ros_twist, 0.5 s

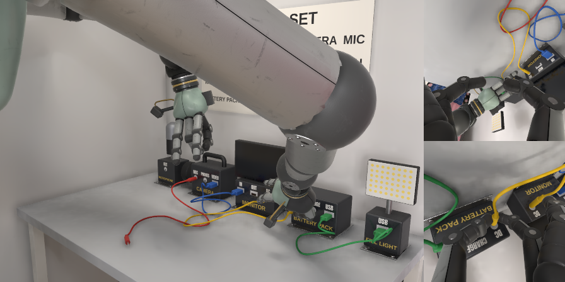R 707 71 50, 53 56 -64, -39 83 40, 4, tips 0 -11 143, 23 79 145, 0 11 146, -23 89 140. L 523 174 195, 18 -20 -96, 77 63 1, 23, tips 0 21 129, 23 -102 129, 0 -19 131, -23 -103 129. Base. Camera 65 -567 395, 53 82 -20, 84 -54 0

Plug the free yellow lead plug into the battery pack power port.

right_twist: {linear: {x: 0.006, y: 0.002, z: -0.001}, angular: {x: 0.00, y: 0.00, z: 0.00}}
right_gripper: {position: 0.000}
right_thumb: {thumb_x: 0.000, thumb_y: 0.000, thumb_z: 0.000}
right_index: {index_x: 0.000, index_y: 0.000, index_z: 0.000}
right_middle: {middle_x: 0.000, middle_y: 0.000, middle_z: 0.000}
right_ring: {ring_x: 0.000, ring_y: 0.000, ring_z: 0.000}
left_twist: {linear: {x: 0.001, y: 0.000, z: 0.000}, angular: {x: 0.00, y: 0.00, z: 0.00}}
left_gripper: {position: 0.023}
left_thumb: {thumb_x: 0.000, thumb_y: 0.000, thumb_z: 0.000}
left_index: {index_x: 0.000, index_y: 0.000, index_z: 0.000}
left_middle: {middle_x: 0.000, middle_y: 0.000, middle_z: 0.000}
left_ring: {ring_x: 0.000, ring_y: 0.000, ring_z: 0.000}
cmd_vel: {linear: {x: 0.001, y: 0.000}, angular: {z: 0.000}}
